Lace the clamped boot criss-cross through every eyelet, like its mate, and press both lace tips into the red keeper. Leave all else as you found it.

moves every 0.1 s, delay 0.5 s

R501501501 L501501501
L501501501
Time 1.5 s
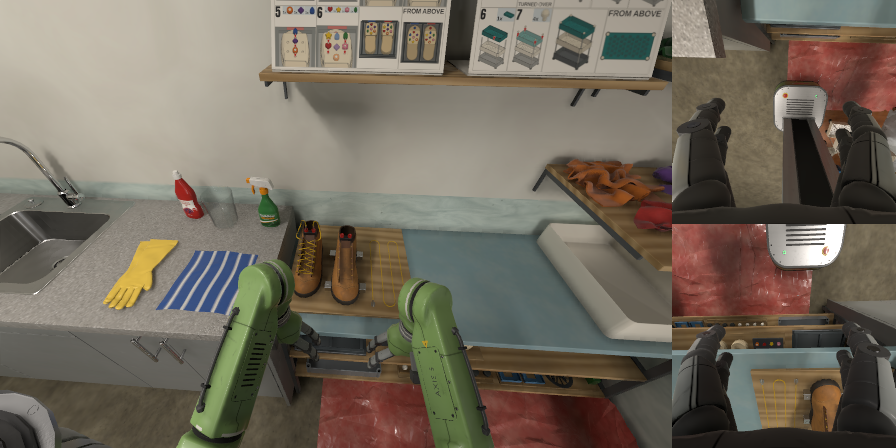C542 R536664307500600500400500507126t518426647i518574647m482574647r482426647e548623234 L467655311500600500600500493126t518574647i518426647m482426647r482574647e449617241

hold
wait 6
R503500502500499500500 L500500502500500501500t500499500i500501500m500501500r500499500
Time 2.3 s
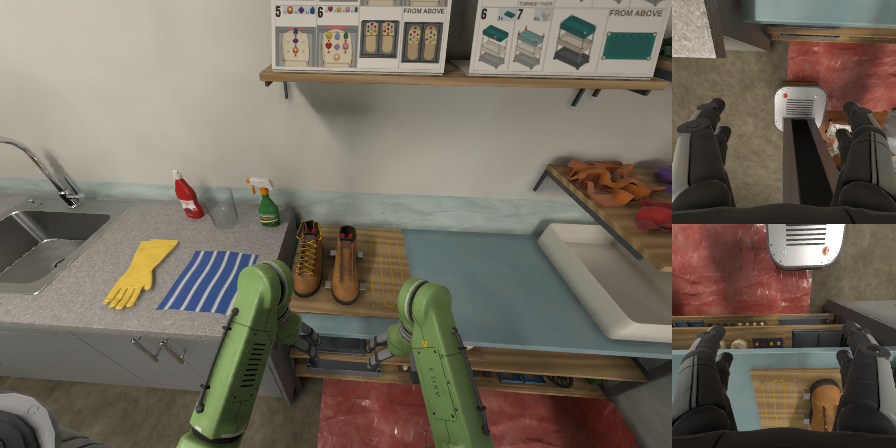C542 R536664307500600500400500507126t518426647i518574647m482574647r482426647e548623234 L467655310500600500600500493126t518574647i518426647m482426647r482574647e449617241

R508493505501496498500t500506500i500494500m500494500r500506500 L495497509503499504500t500494500i500506500m500506500r500494500
R515484510503492496500t500512500i500489500m500489500r500511500e499494506 L487495517506499508500t500488500i500512500m500512500r500488500e502504506
R523475516505486493500t500511500i500489500m500489500r500511500 L477493526509498512500t500489500i500512500m500512500r500488500e502509509
R530470522506481490500t500509499i500490499m500490499r500510499 L468493533512497514500t500491500i500511500m500511500r500489500
R534474526506477486500t500506500i500489500m500489500r500511500 L464491536514497515500t500494500i500511500m500511500r500489500
R536482529507474483500t500505500i500489500m500489500r500511500 L463491536515497516500t500495500i500511500m500511500r500489500
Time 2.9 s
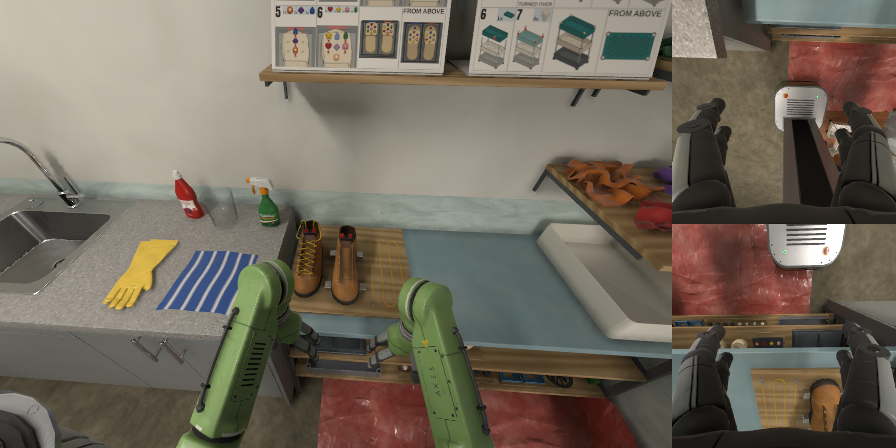C542 R538661308502600502400502503124t518430647i518570647m482570647r482430647e548622234 L465654313496600503600504494124t518570647i518430647m482430647r482570647e449617242

R536486530506472481500t500505500i500488500m500488500r500512500 L465489537516498516500t500495500i500511500m500511500r500489500
R536487529505472479500t500507500i500489498m500489498r500511498 L465487537517498515500t500493500i500511500m500511500r500489500
R534488529504473478500t500508500i500489493m500489493r500511493 L467484536518498515500t500492500i500511500m500511500r500489500
R533488528503474478500t500508500i500488487m500488487r500512487 L468480536519499515500t500491500i500512500m500512500r500488500e499511504
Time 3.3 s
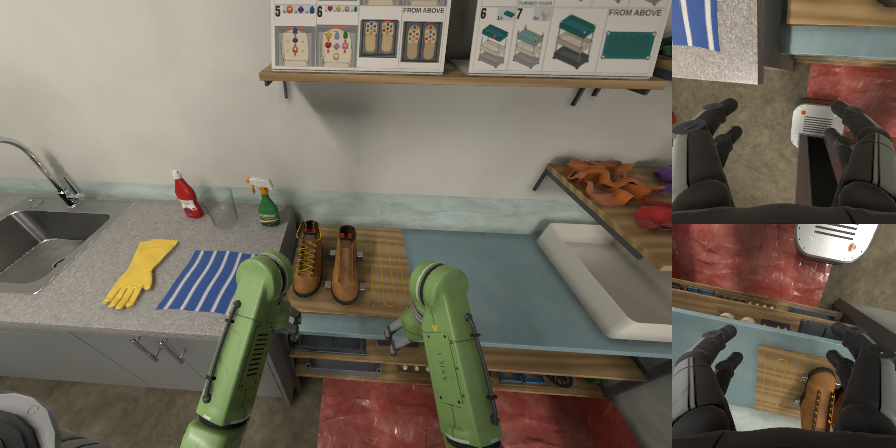C542 R549651316514598511404516479100t518441647i518557647m482557647r482443647e547617238 L452651325479596517598521499099t518559647i518443647m482443647r482557647e450621246

R532487528502475477500t500509498i500488486m500488486r500512486 L470477537519500514500t500491500i500512500m500512500r500488500
R530486527501476476500t500509494i500489491m500489491r500511491 L473475537519501514500t500491500i500512500m500512500r500488500
R529485527500477475500t500509491i500489496m500489496r500511496 L476472536521501514500t500492500i500512500m500512500r500488500
R528485526498477474500t500510488i500490499m500490499r500510499 L478469535522502514500t500489500i500513500m500513500r500487500
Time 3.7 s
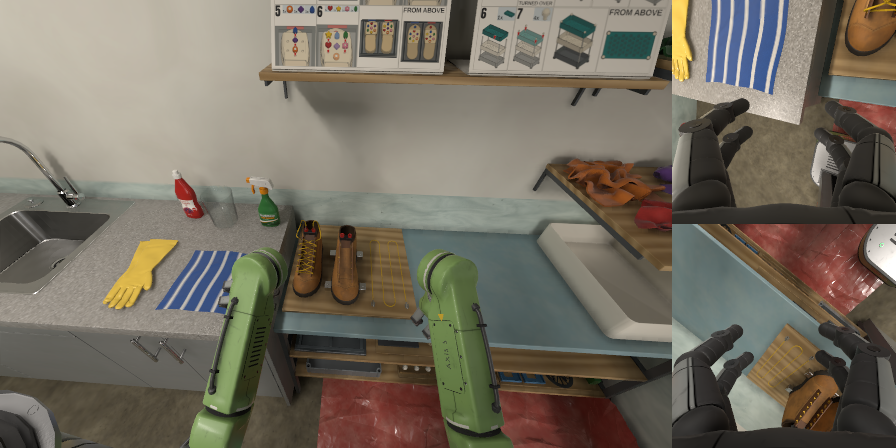C542 R564644328533590527428543445077t518449647i518543644m482543644r482457644e547618241 L436645341459583537591540510078t518551647i518457647m482457647r482543647e451627250

R526484525497478473500t500511489i500488499m500488499r500512499 L481466534522504514500t500488500i500513500m500513500r500487500
R524482524497479473500t500509493i500494499m500494499r500506499 L485463534522505514500t500488500i500507500m500507500r500493500
R522481523496480472500t500507497i500495500m500495500r500505500 L489461532522506513500t500487500i500506500m500506500r500494500
R520481522496482471500t500505500i500497500m500497500r500503500 L493459531523508513500t500487500i500504500m500504500r500496500
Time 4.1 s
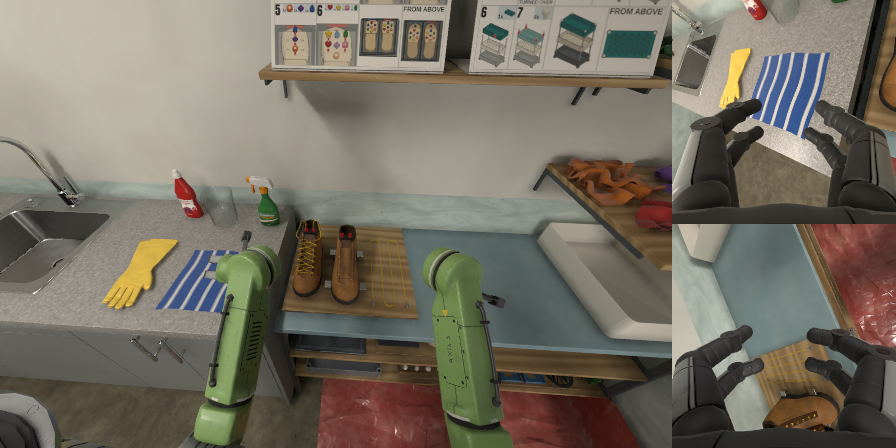C542 R578636340550576542469560426051t518461641i518528631m482528631r482472631e548619243 L424633356445561557582553523053t518539647i518471647m482471647r482529647e451630254

R518481521495483471500t500505500 L499457529523510514500t500496499i500508498m500508498r500492498
R517480520494484470500t500507500 L504458526522511514500t500490496i500518493m500518493r500482493
R515479519494485470500t500507500 L506466520518511511500t500497499i500503499m500503499r500497499
R512479518493486470500t500506500 L507475514514509508500t500491498i500508497m500508497r500492497
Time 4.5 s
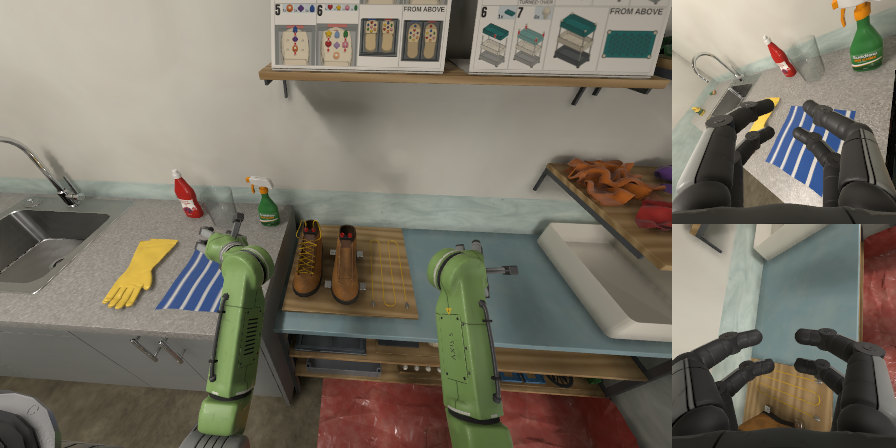C542 R588627350561557555518558420029t518473631i518518630m482518630r482482630e548620244 L416616371440529575573559535026t518525647i518482647m482482647r482518647e450634257

R510479517493488469500t500502499i500496499m500496499r500504499 L506487507508505505500t500501502i500490503m500492503r500508503
R509479516493489468500t500501500i500500501m500500501r500500501 L504496503
R507479515492490468500t500501500i500501500m500501500r500499500 Lt500504502
R505479513492491468500
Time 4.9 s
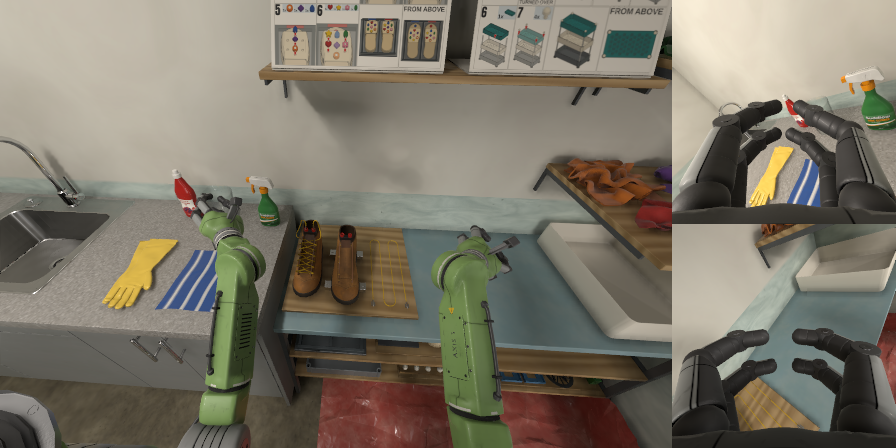C542 R595617358567535566557533425019t518481631i518516630m482516630r482484631e549622245 L416598382450495586568559543003t518514645i518495643m482493644r482507644e449636260

R503479513493492468500i500501500m500501500r500499500 Li500499501
R502481512493494468500
R500482511493495470500
R499485509494496474500
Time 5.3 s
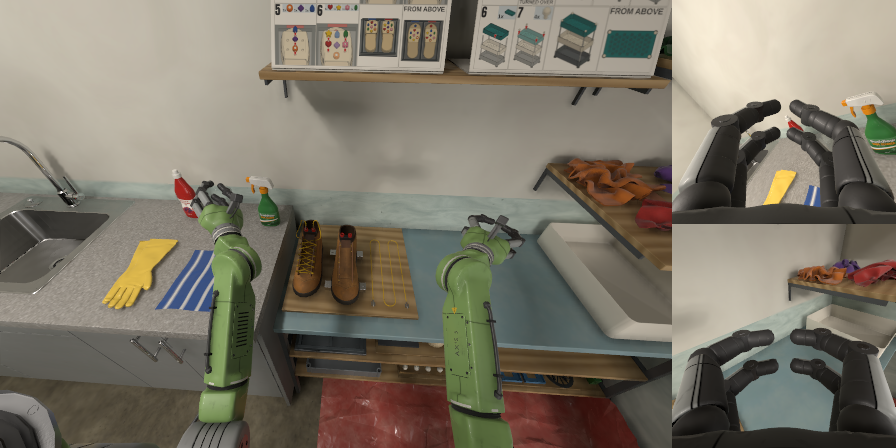C542 R599607365567513574575493434015t518484631i518515631m482515631r482485631e549622246 L418594383454487588567559544012t518514647i518486646m482487646r482513646e449637260

R500492505497498484500
R502499502499499495500
hold
hold
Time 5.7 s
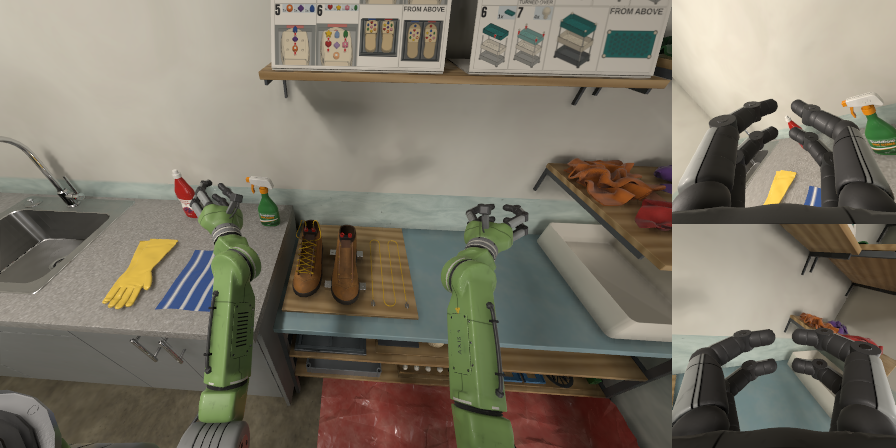C542 R599597370560492579567452444016t518484631i518516631m482516631r482484631e550622247 L418594383454487588568559544014t518515647i518485647m482486647r482514647e449637260

hold
hold
R502502502 L502502502
R503502502 L503502503
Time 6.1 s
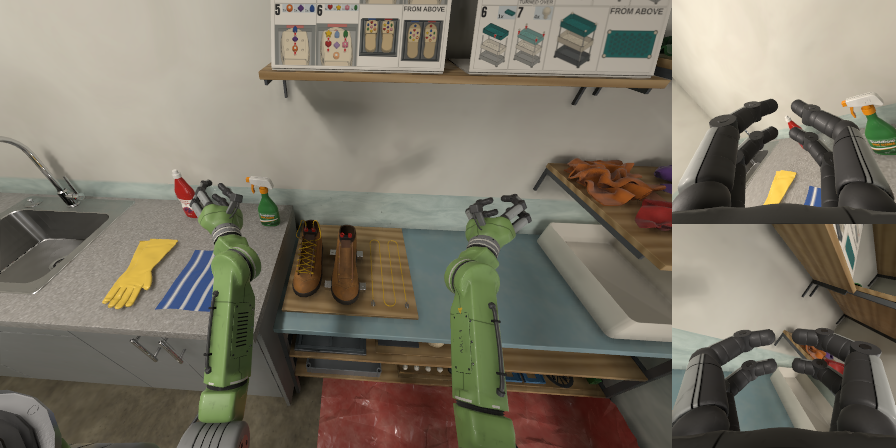C542 R599594371557486581561441447016t518484631i518516631m482516631r482484631e550622247 L418594383454487588568559544014t518515647i518485647m482486647r482514647e449637260

R503503502
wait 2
R501500502500500499500 L503500501501501501500
R498492505501497493500 L508491502502502507500
R493482509501494486500 L514481503504502515500
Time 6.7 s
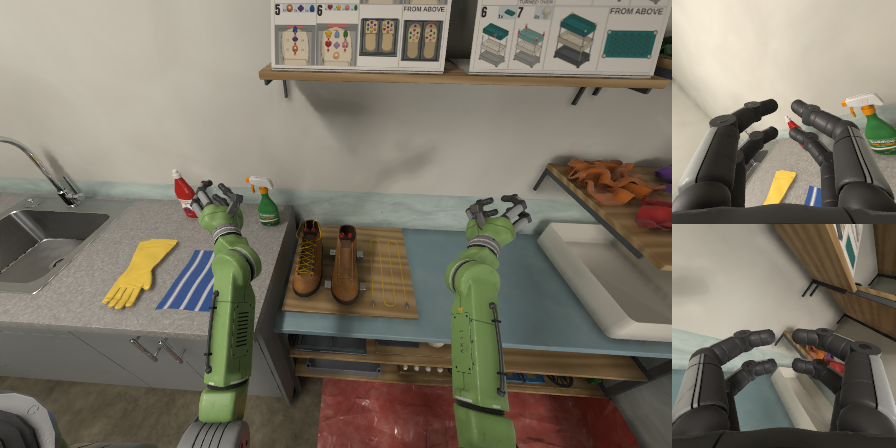C542 R599594371557486581561441447016t518484631i518516631m482516631r482484631e550622248 L418594384454487588567559544014t518515647i518485647m482486647r482514647e449637261

R485471512502491479500 L521470502507503523500
R476464512503489473500 L527463500508505530500
R469465511503488469500 L532463498509505533500
R464468509502488467500 L535467496509505534500
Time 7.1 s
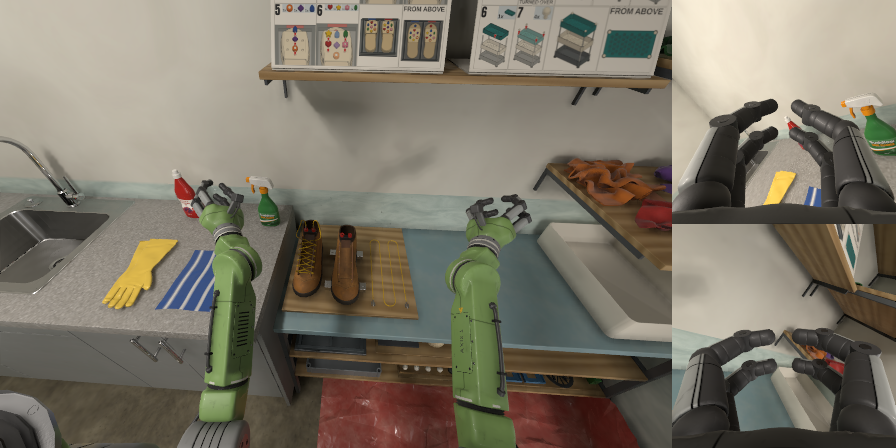C542 R599594371557485581560440447016t518484631i518516631m482516631r482484631e550623248 L418594384455485588567560544014t518515647i518485647m482486647r482514647e449637260

R461474507502488467500 L539474496508506535500
R459480505501488467500 L541480495508506535500
R458487503501489467500 L544487493508506535500
R459494502501489467500e502495505 L545493492507506535500
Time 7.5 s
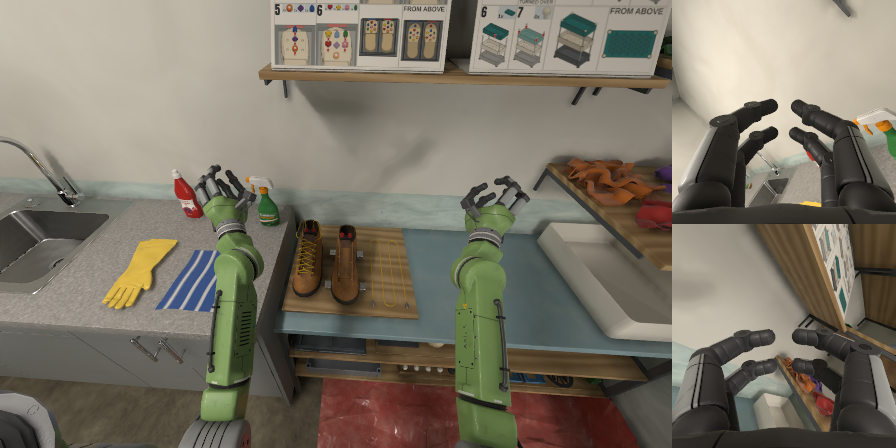C542 R588578377533464587540421453016t518484631i518516631m482516631r482484631e551622250 L430577383472459587540577549014t518515647i518485647m482486647r482514647e449638261

R460501500500489467500e502493504 L545502492506506535500
R462507498499489467500 L545508491506507535500
R465514497498489467500 L544516490505507536500
R469518496498489466500 L542522490505507536500
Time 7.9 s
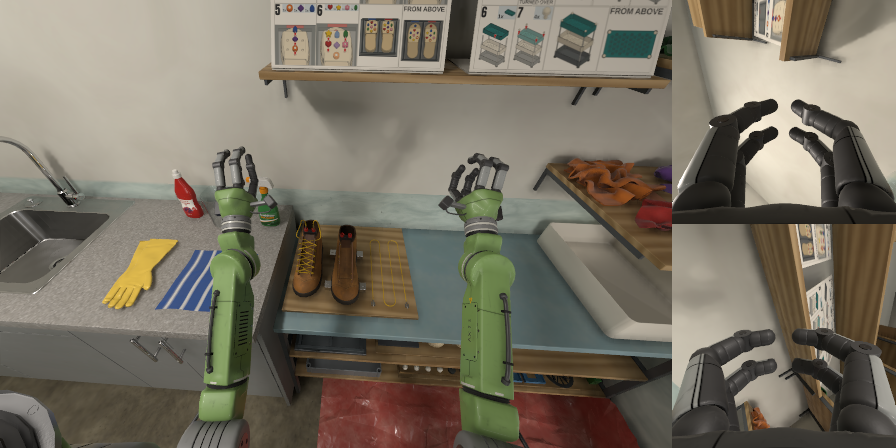C542 R571569379503456590511411456016t518484631i518516631m482516631r482484631e552622253 L445567381500444583508582556014t518515647i518485647m482486647r482514647e448638261

R473524495498489466500 L539530490504507535500
R478529494497489467500e503500508 L534533490504507534500
R486530491500489468500 L519532490507509534500
R495528488504488468500 L504528489510510533500
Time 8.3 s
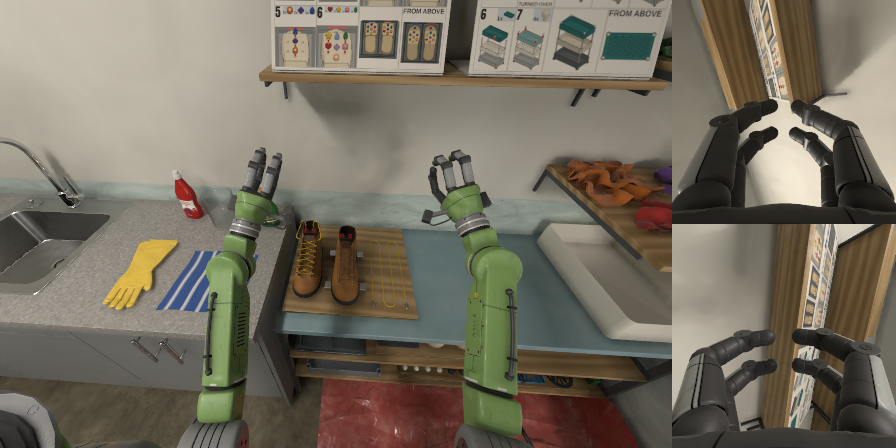C542 R553571378470463588475414455016t518484631i518516631m482516631r482484631e553621254 L465569376535445576474572564014t518515647i518485647m482486647r482514647e448639261

R503522485509487470500 L492524488513511532500
R509518483513485472500 L486521488515512531500
R512515482515484473500 L484518488516513530500
R513515482516483473500 L484518488516513530500
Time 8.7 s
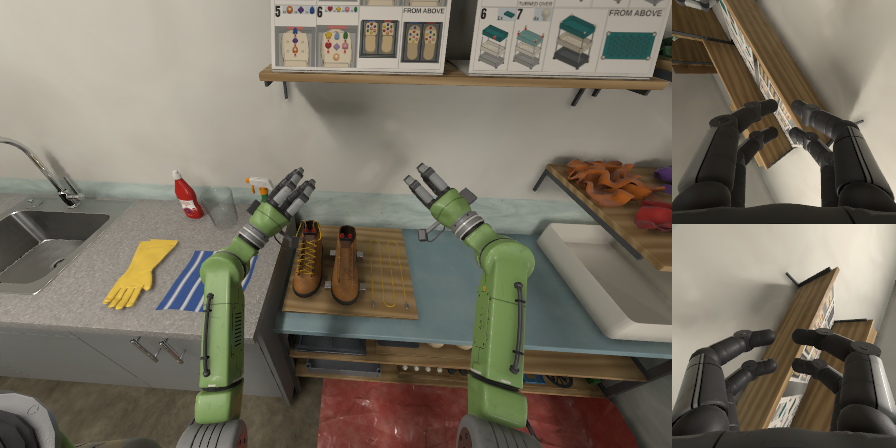C542 R541580375445487582444433451016t518484631i518516631m482516631r482484631e555621257 L480581371565465567450547573014t518515647i518485647m482485647r482514647e447639262

R513515483516483474500 L483518488515513530500
R513515482516484474500 L483518488515513530500
R512515482516484474500 L484517488516513530500
R511514481515484473500 L485517487516513530500
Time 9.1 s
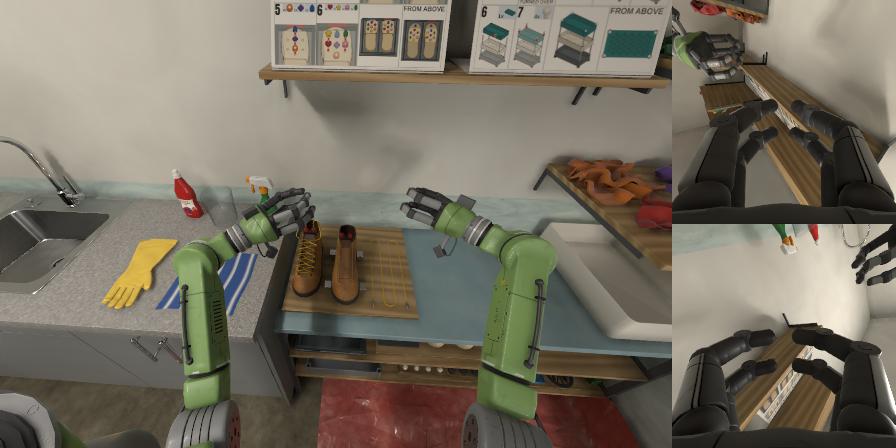C542 R541589367428503570433469432016t518484631i518516631m482516631r482484631e560621261 L477591365585487551450506586014t518515647i518485647m482485647r482515647e441637270

R511514481515484473500 L486516488515512529500
R512514482516484474500 L488514489513510525500
R511513483515484475500 L493509494508506516500
R509511485513486478500
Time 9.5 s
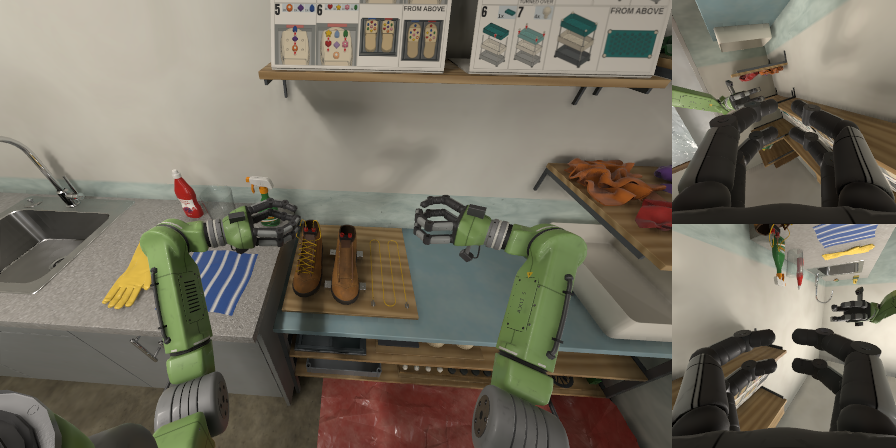C542 R545596359418519554447512416016t518484631i518516631m482516631r482484631e565619265 L469599359592516535472468590014t518515647i518485647m482485647r482515647e435631278

R506508491507491486500e496490497 Le500487496
Re495492497 Le500488495
hold
Le499492497
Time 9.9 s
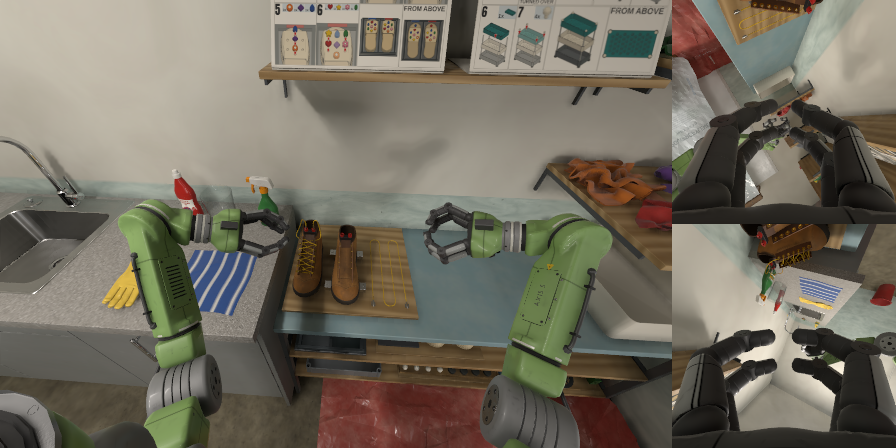C542 R550602350419540542478546414016t518484631i518516631m482516631r482484631e568616267 L463606353586543527502444583014t518515647i518485647m482485647r482515647e433628281

Le499493497
Le499493497
Le499493497
Le499493497
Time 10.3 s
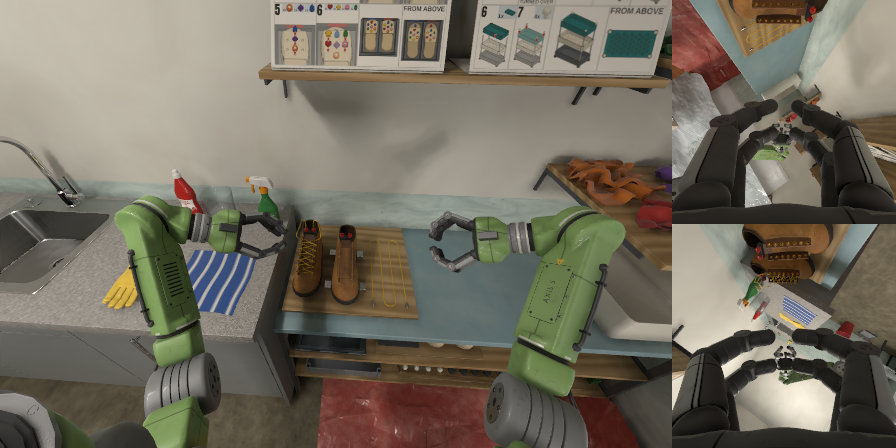C542 R551605346422550538496556417016t518484631i518516631m482516631r482484631e567613267 L463606353585545527504444582014t518515647i518485647m482485647r482515647e434626281

R501501500 L502501500
L502501499
Le499493496
hold
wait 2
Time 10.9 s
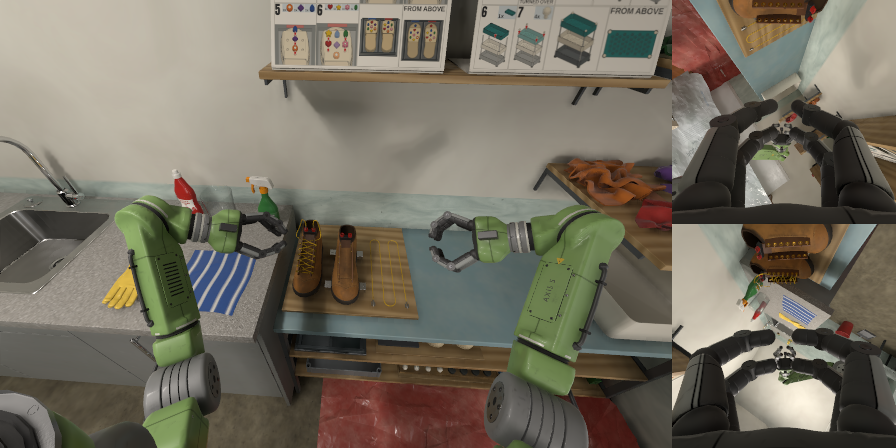C542 R551605346422550538496556417016t518484631i518516631m482516631r482484631e567613267 L463606353585545527504444583014t518515647i518485647m482485647r482515647e434626281

R501501501
B501500500
B502501500
B503502500
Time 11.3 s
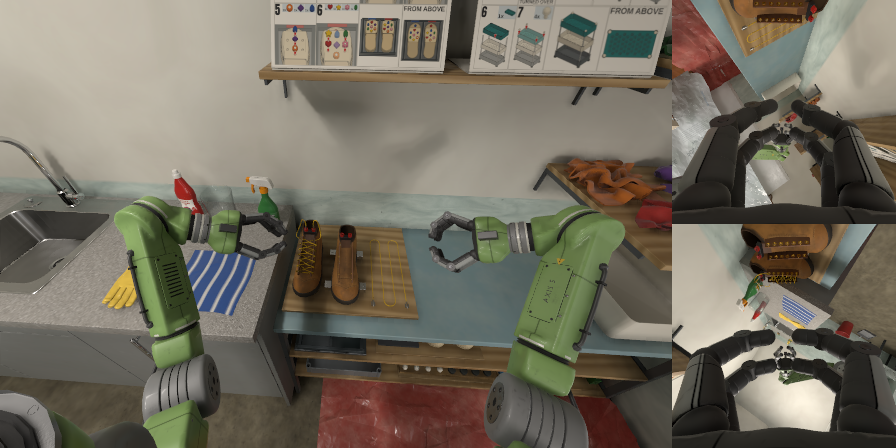C542 R551604346422550538496556417016t518484631i518516631m482516631r482484631e567613267 L463606353585545527504444583014t518515647i518485647m482485647r482515647e434626280

B504502500
B506503500
B507503501
B507504501
B507504501
B508505500
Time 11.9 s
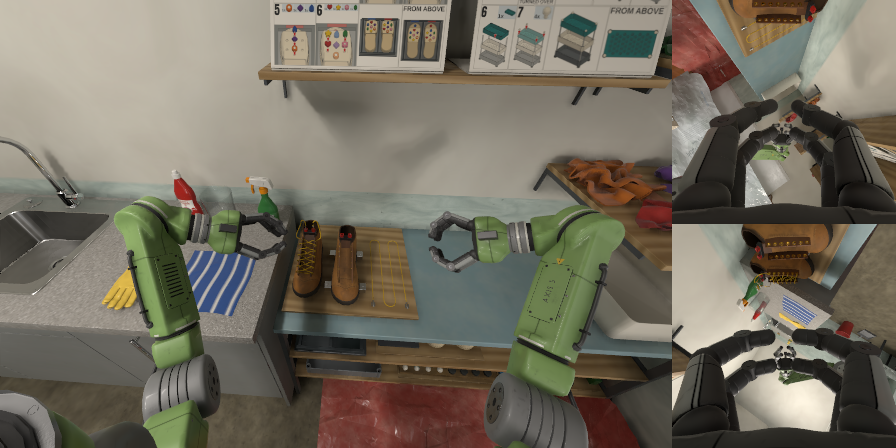C542 R551604346422550538495556417016t518484631i518516631m482516631r482484631e567613267 L463606353585545527504444583014t518515647i518485647m482485647r482515647e433626280

B509505500
B509505500
B510504500
B510504500
